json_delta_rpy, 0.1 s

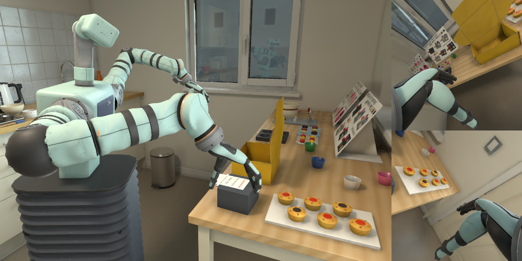R 511 -417 213, 0 0 -100, 99 -14 0, 81, tips 13 -10 103, 18 89 104, 3 90 105. L 439 350 253, 0 0 -100, -100 0 0, 81, tips 13 10 103, 18 -89 104, 3 -90 105. Base. Camera 426 -970 515, 0 96 -29, 100 -1 -2

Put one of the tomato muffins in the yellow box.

{"base": {"forward": 3.4, "left": -8.9, "turn_left": 3.0}}
